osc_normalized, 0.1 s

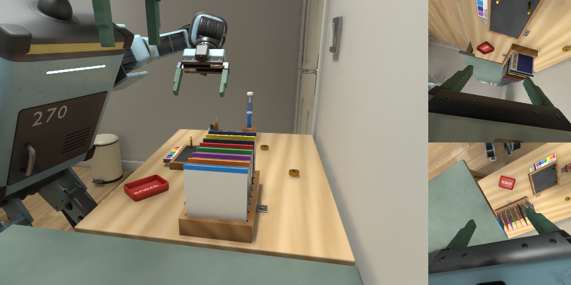R 420 -102 323, 0 0 -100, 0 100 0, 110. L 409 155 195, 15 -70 -70, 97 23 -2, 110. Base. Camera 755 -526 320, -39 86 -33, 91 40 -2

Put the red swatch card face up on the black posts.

[0.000, 0.000, 0.000, 0.000, 0.000, 0.000, -1.00, -0.004, -0.004, -0.002, 0.008, -0.006, -0.001, -1.00, 0.000, 0.000, 0.000]
